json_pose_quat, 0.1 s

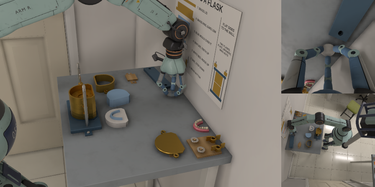R 637 110 20, 4 0 -100, 100 2 4, 28, tips 0 -22 146, 20 12 147, -19 10 147. Base. Camera 245 -788 605, 24 82 -53, 96 -27 3
{"arm": {"position": [0.637, 0.110, 0.020], "rotation": [0.014, 0.702, 0.712, 0.012], "gripper": 0.028, "thumb": [0.000, -0.022, 0.146], "index": [0.020, 0.012, 0.147], "middle": [-0.019, 0.010, 0.147]}, "base": [0.000, 0.000, 0.000]}

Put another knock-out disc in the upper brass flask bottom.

{"arm": {"position": [0.629, 0.109, 0.033], "rotation": [0.014, 0.702, 0.712, 0.011], "gripper": 0.014, "thumb": [0.000, -0.014, 0.143], "index": [0.007, 0.004, 0.141], "middle": [-0.008, 0.004, 0.141]}}
